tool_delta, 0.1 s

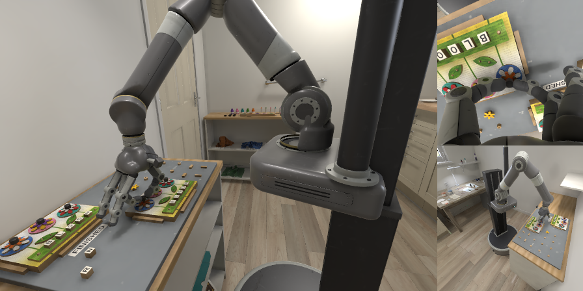R -249 342 529, -2 100 -4, -57 -4 -82, 12, tips 0 -20 158, 30 110 167, 0 15 160, -30 111 167. Base. Camera 401, -2 32 95, 100 5 0

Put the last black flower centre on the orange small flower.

R500500505500500500488t500502499i500501500m500497499r500500500 B500500500
